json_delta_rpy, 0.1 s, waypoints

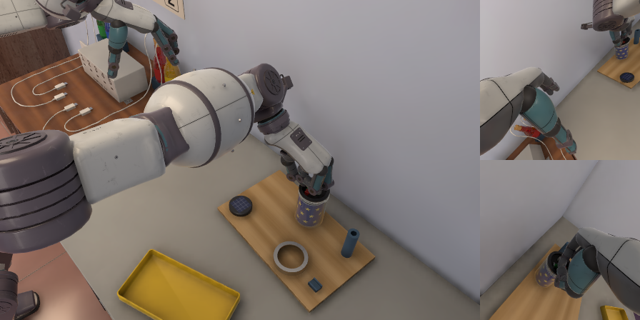R 937 -386 118, 4 -6 -100, 44 -90 7, 0, tips 24 49 133, 28 63 134, 9 54 80. L 692 -25 276, 0 0 -100, -100 0 0, 119, tips 21 14 152, 30 -130 154, 6 -130 154. Camera 588 -840 809, 26 62 -74, 92 -39 0

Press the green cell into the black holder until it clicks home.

{"right": {"position": {"x": 0.1, "y": -0.9, "z": -7.2}, "rotation": {"roll": 0.0, "pitch": 0.6, "yaw": -4.5}, "thumb": {"thumb_x": 0.8, "thumb_y": 5.0, "thumb_z": -1.9}, "index": {"index_x": 0.4, "index_y": -3.8, "index_z": -1.0}, "middle": {"middle_x": 0.0, "middle_y": 0.9, "middle_z": -1.3}}, "left": {"position": {"x": 1.2, "y": -0.6, "z": -0.6}, "rotation": {"roll": 0.0, "pitch": 0.1, "yaw": 0.0}}}
